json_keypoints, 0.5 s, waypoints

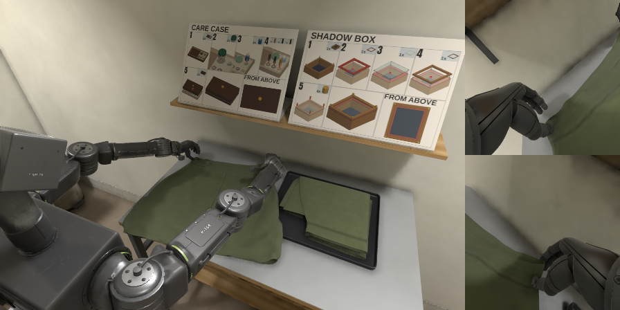R 800 -244 34, 34 18 -92, 90 21 37, 18, tips 11 23 103, 17 54 104, 3 54 105, -10 53 102, -24 55 92. L 763 100 33, 35 -16 -92, -91 16 -37, 25, tips 12 -20 105, 17 -58 105, 3 -58 105, -11 -58 102, -23 -60 92. Base. Camera -71 -486 782, 72 34 -60, 40 -92 -3
{"right": {"points": [759.0, -264.8, 144.7, 782.4, -247.7, 26.7, 817.1, -239.8, 41.0], "thumb": [11.4, 23.0, 103.3], "index": [17.3, 53.9, 104.4], "middle": [3.2, 53.9, 104.7], "ring": [-10.3, 53.3, 102.2], "little": [-23.9, 54.8, 92.1]}, "left": {"points": [720.9, 119.3, 143.7, 741.9, 103.9, 24.4, 783.2, 96.8, 41.1], "thumb": [12.1, -20.1, 104.5], "index": [17.4, -57.8, 105.2], "middle": [3.3, -57.7, 105.4], "ring": [-10.9, -58.2, 102.2], "little": [-23.4, -59.8, 92.0]}, "base": [0.0, 0.0, 0.000]}

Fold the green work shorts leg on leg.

{"right": {"points": [759.2, -263.6, 143.8, 775.9, -248.2, 23.0, 823.9, -237.2, 42.7], "thumb": [12.5, 15.9, 104.3], "index": [17.2, 61.8, 104.8], "middle": [3.2, 62.3, 104.8], "ring": [-10.3, 62.3, 102.3], "little": [-23.4, 63.3, 92.1]}, "left": {"points": [725.8, 119.3, 145.9, 743.5, 104.5, 25.3, 791.7, 96.2, 44.9], "thumb": [12.5, -16.6, 104.5], "index": [17.5, -61.7, 105.1], "middle": [3.3, -62.2, 105.3], "ring": [-10.9, -62.5, 102.2], "little": [-23.4, -64.1, 92.0]}, "base": [-0.2, 0.0, 0.000]}
